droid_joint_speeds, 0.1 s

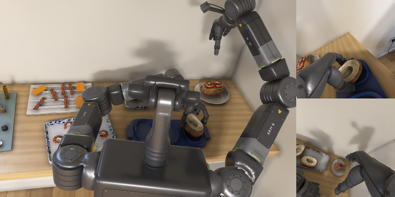R joints 133 32 -74 70 -98 103 -143, 560 -203 1226, 0 0 -100, 100 0 0, 96, tips 15 -12 123, 21 106 124, 4 106 125, -13 107 122, -28 104 102. L joints 92 1 -73 79 93 -68 1, 442 -183 915, -22 -5 -97, -21 98 0, 66, tips 15 0 125, 23 -84 126, 6 -78 125, -10 -43 56, -22 -42 50. Torso joints 187. Base. Camera -426 58 1732, 77 -3 -63, 5 -99 11

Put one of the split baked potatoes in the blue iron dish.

[0.00, 0.00, 0.00, 0.00, 0.00, 0.00, 0.00, 0.00, 0.000, 0.000, 0.000, 0.000, 0.000, 0.000, 0.000, 0.000, 0.000, 0.000, 0.000, 0.000, 0.000, 0.000, 0.000, -0.05, 0.00, 0.03, -0.04, 0.05, 0.01, -0.16, 0.46, -0.009, -0.008, 0.000, 0.000, 0.000, 0.000, 0.002, -0.013, 0.001, 0.000, 0.000, 0.000, 0.000, 0.000, 0.000, 0.000, 0.000, 0.000, 0.00]
